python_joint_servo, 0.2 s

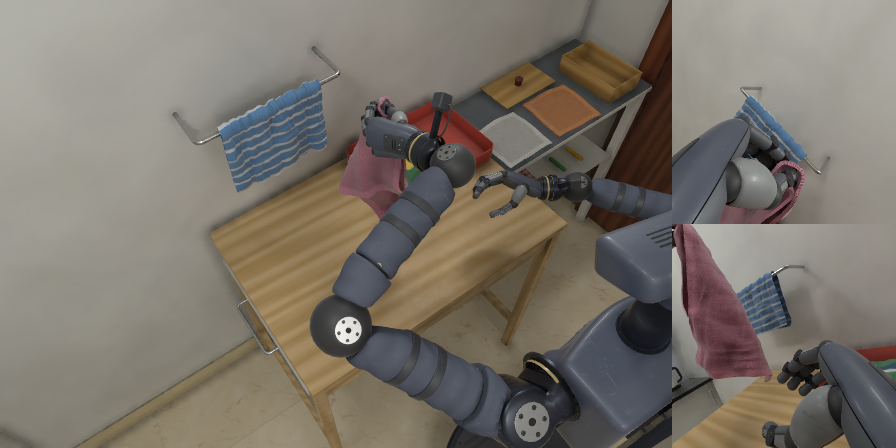R joints 30 58 -41 112 134 -18 -13, 511 -108 1011, -1 94 -34, 90 15 40, 45, tips 15 17 124, 21 77 125, 4 77 125, -13 77 122, -28 79 110. L joints 128 39 -89 106 53 -84 153, 603 126 1379, 81 -50 -30, -52 -85 0, 0, tips 19 -48 121, 21 -59 126, 4 -51 123, -13 -50 122, -27 -52 109. Torso joints 666. Base. Camera -53 549 2099, 53 -24 -81, -50 -86 -8
right.servo_j([0.515, 1.008, -0.718, 1.956, 2.336, -0.317, -0.232])
right.gripper.move(0.045)
right.move_thumb(0.015, 0.017, 0.124)
right.move_index(0.021, 0.077, 0.125)
right.move_middle(0.004, 0.077, 0.125)
right.move_ring(-0.013, 0.077, 0.122)
right.move_little(-0.028, 0.079, 0.110)
left.servo_j([2.235, 0.674, -1.547, 1.853, 0.918, -1.462, 2.665])
left.gripper.move(0.000)
left.move_thumb(0.019, -0.048, 0.121)
left.move_index(0.021, -0.059, 0.126)
left.move_middle(0.004, -0.051, 0.123)
left.move_ring(-0.013, -0.050, 0.122)
left.move_little(-0.027, -0.052, 0.109)
torso.move(0.666)
base.move(0.000, 0.000, 0.000)

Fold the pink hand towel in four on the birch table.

right.servo_j([0.542, 1.029, -0.774, 1.993, 2.305, -0.214, -0.173])
right.gripper.move(0.046)
right.move_thumb(0.015, 0.016, 0.124)
right.move_index(0.021, 0.078, 0.125)
right.move_little(-0.028, 0.080, 0.110)
left.servo_j([2.233, 0.650, -1.552, 1.833, 0.908, -1.476, 2.676])
left.move_thumb(0.021, -0.079, 0.101)
left.move_index(0.019, -0.032, 0.114)
left.move_middle(0.005, -0.044, 0.119)
left.move_ring(-0.013, -0.051, 0.122)
